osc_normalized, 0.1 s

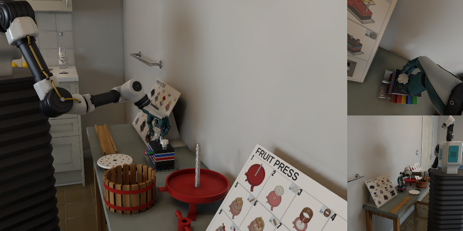R 449 -448 120, 0 1 -100, 70 -72 0, 26, tips 13 26 124, 25 66 126, 6 67 125, -10 42 57, -21 41 51. Base. Camera -538 -1436 596, 71 65 -27, 68 -74 1

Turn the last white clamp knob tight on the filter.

[-0.002, 0.002, 0.000, 0.002, -0.002, -0.324, 0.78, 0.000, 0.000, 0.000, 0.000, 0.000, 0.000, 0.000, 0.000, 0.000, 0.000, 0.000, 0.000, 0.000, 0.000, 0.000, 0.000, 0.000, 0.000]
